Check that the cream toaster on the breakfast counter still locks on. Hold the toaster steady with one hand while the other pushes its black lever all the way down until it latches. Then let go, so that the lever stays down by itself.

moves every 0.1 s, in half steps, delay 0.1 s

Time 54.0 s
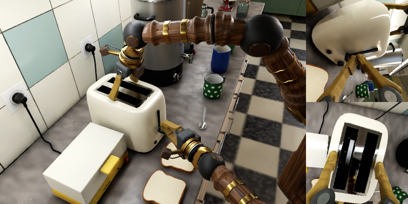C540 R466619406471594518554500584100e559561377 L499642386445510583494401509000e571622279

hold
hold
hold
hold
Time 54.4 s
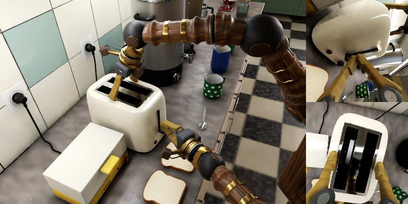C540 R466619406471594518554500584100e559561377 L499642386445510583494401509000e571622279

hold
hold
R515490495498500498500 L516488485
R529470488497500495500 L528476465e496498452
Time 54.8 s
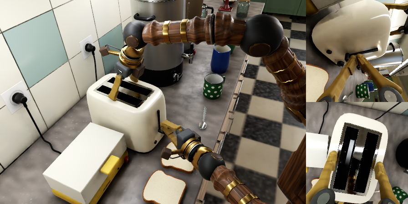C540 R466619406471594518554500584100e559561377 L499642386445510583494401509000e571621278

R557454471495500493500 L547462436
R585448457493500492460 L561450419500500500540
R604464447492500488460 L569448409500500500540
R611480442491498486460 L569450407500500500540
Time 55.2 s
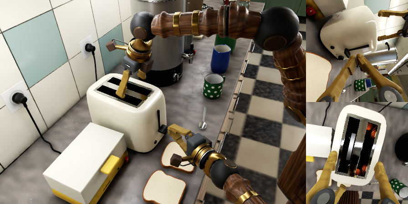C540 R478612399476596515554500584087e569554373 L507636373445511583494401509013e572612262

R613502443491498486460 L570452405500500500540
R611520442491500486467 L570452405500500500540
R603548449491500486500 L572452405500502502540
R587572457491500484500 L570454405500502500534
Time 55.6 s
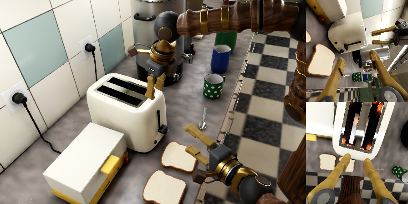C540 R498617388484598509553501585034e583548367 L520627354444511582494401509096e578602243

R559596474491500486500 L570456405
R531608488492500488500 L567456406
R508602502494500490500 L563460415
R494588507 L555466426
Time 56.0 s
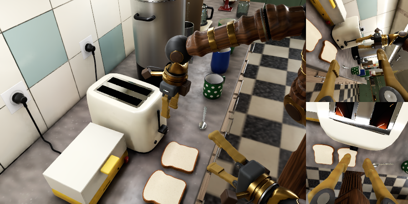C540 R503634386491599505553500585034e581549366 L531620337445511583494401509100e590595227

R490562508 L543474444
R492542509 L534480458
R490522510 L522486476
R485508513
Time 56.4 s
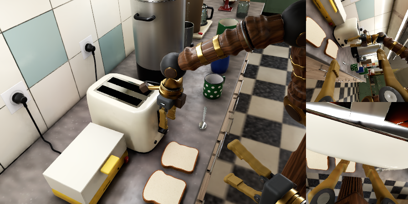C540 R501642387492600505553500585034e575551368 L536617330445511583494401509100e598593219

R482498517
R481494520500498500500
R476494524500496500500
R469494528
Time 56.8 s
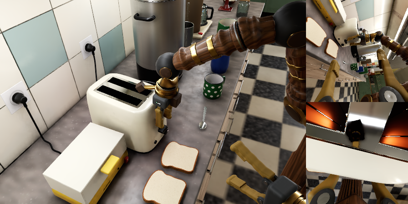C540 R498641390493600504552500586035e572553371 L537617330445511583494401509100e598593218

R459492536502496502500
R455492537501496504500
R453492539501496504500
R460492534502496502500
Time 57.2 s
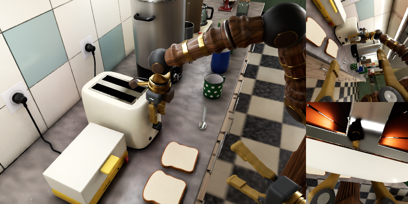C540 R492641395492600504550500587034e567555375 L536617330445511583494401509100e598593218

R467492528502496502500
R475494523
R482494517
R490496510
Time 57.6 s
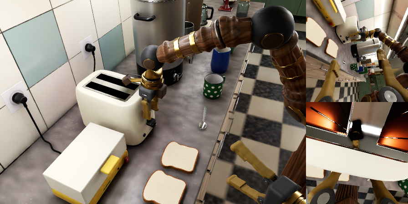C540 R488640398493600504548500588034e563557378 L536617330445511583494401509100e598593218

hold
hold
hold
hold
L501500504
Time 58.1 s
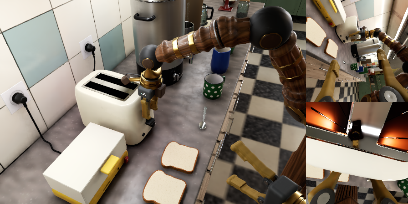C540 R487640398493600504548500588034e563557378 L536617330445511583494401509100e598593218

L499500504
hold
hold
hold
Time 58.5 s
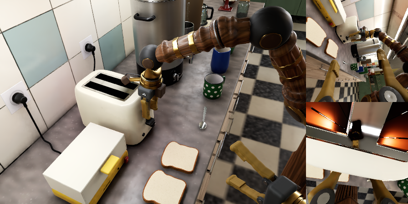C540 R487640398492600504548500588034e563557378 L536617330445511583494401509100e598593218

hold
hold
hold
hold
hold
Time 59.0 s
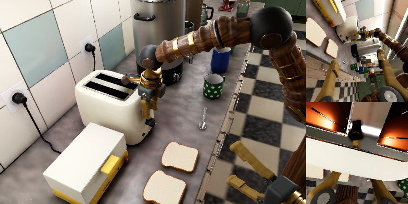C540 R487640398492600504548500588034e563557378 L536617330445511583494401509100e598593218

hold
hold
hold
hold
hold
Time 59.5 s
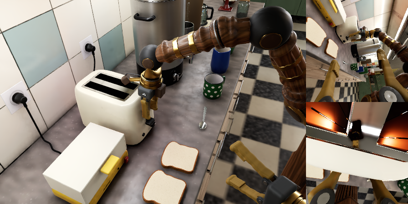C540 R487640398492600504548500588034e563557378 L536617330445511583494401509100e598593218

hold
hold
hold
hold
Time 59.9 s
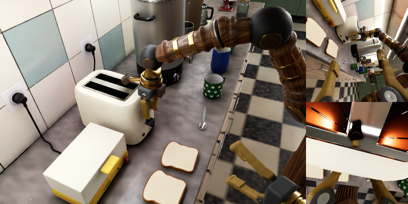C540 R487640398492600504548500588034e563557378 L536617330445511583494401509100e598593218

hold
hold
hold
hold
hold
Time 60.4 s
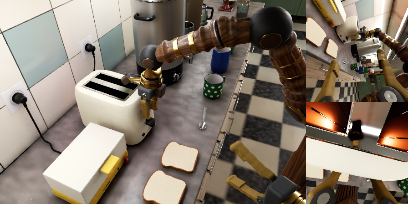C540 R487640398492600504548500588034e563557378 L536617330445511583494401509100e598593218

hold
hold
hold
hold
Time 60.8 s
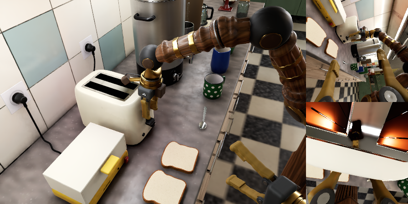C540 R487640398492600504548500588034e563557378 L536617330445511583494401509100e598593218

hold
hold
hold
hold
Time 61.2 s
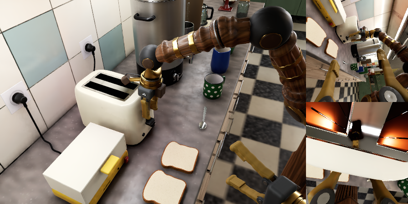C540 R487640398492600504548500588034e563557378 L536617330445511583494401509100e598593218

hold
hold
hold
hold
hold
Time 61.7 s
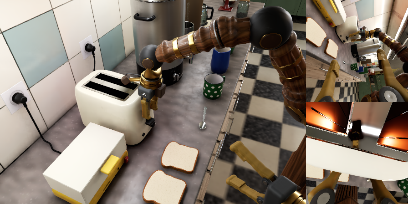C540 R487640398492600504548500588034e563557378 L536617330445511583494401509100e598593218

hold
hold
hold
hold
hold
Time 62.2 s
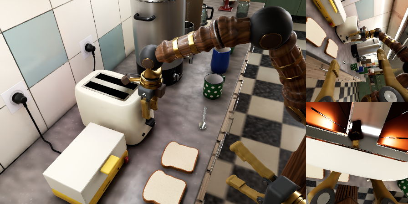C540 R487640398492600504548500588034e563557378 L536617330445511583494401509100e598593218

hold
hold
R511490496e483514484
R527480487500500502540e499504475
R546462477500500502540
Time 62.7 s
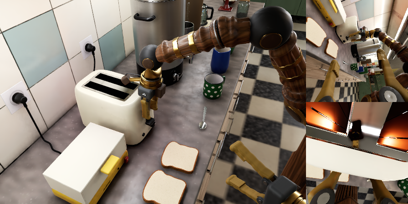C540 R488640398492600504548500588034e565556377 L536618330445511583494401509100e598593218

R560446468500500502540
R560434468500500500540
R557428471500500500527
R548430476 L503498503
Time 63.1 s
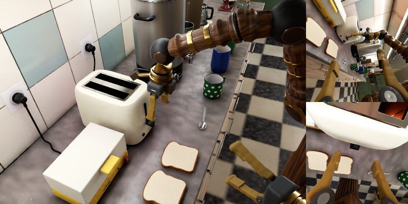C540 R497631393491599504548501588098e576550372 L536617330445511583494401509100e598593218

R541436482
R530450486
R521462490
R513478495
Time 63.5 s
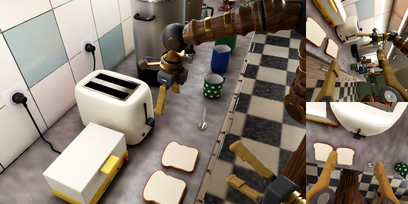C540 R503621390491599504548501588100e584547370 L536618330445511583494401509100e598593218

hold
R506496501
hold
hold
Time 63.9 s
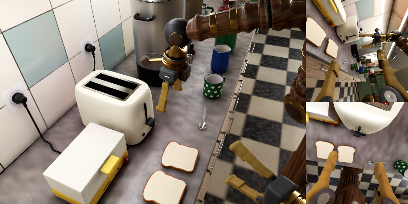C540 R504619389491600504548501588100e585547369 L536618330445511583494401509100e598593218

hold
hold
hold
hold
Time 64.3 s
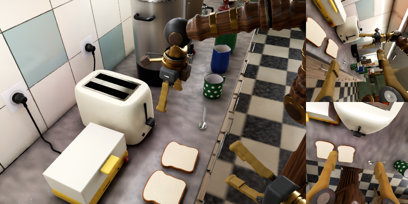C540 R504619389491600504548501588100e585547370 L536618330445511583494401509100e598593218

hold
hold
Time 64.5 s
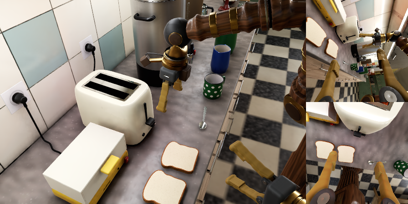C540 R504619389491600504548501588100e585547370 L536618330445511583494401509100e598593218

hold
hold
hold
hold
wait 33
done
